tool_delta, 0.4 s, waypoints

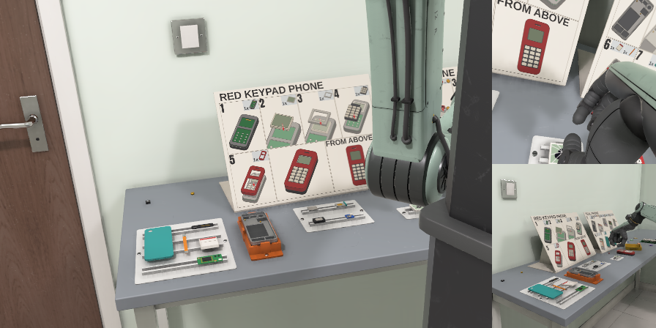R 364 482 1039, -21 98 2, 15 1 99, 6, tips 22 38 129, 24 75 131, 8 52 89, -13 48 80. Base. Camera 1350, -2 37 93, 100 6 0

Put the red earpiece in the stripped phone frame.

R435595501495499517499t500500500i501500500m500500500r500500500
